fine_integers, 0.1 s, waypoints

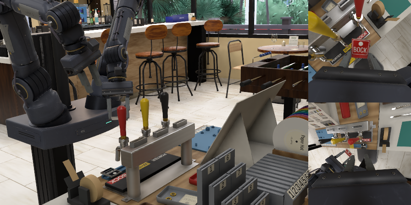R 443 -231 354, 0 37 -93, 1 -93 -37, 30. L 369 -62 203, 27 -28 -92, -71 -70 1, 51. Base. Camera 1292 -952 579, -63 74 -25, 77 64 -4
44338,-23136,35369,-27578,-83,-10,2959,36875,-6177,20311,27040,-11330,5444,5087,0,0,0

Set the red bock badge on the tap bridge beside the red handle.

44640,-20359,35872,-26841,-94,-94,2958,37800,-5465,22739,25557,-12789,6044,4087,35,-29,0
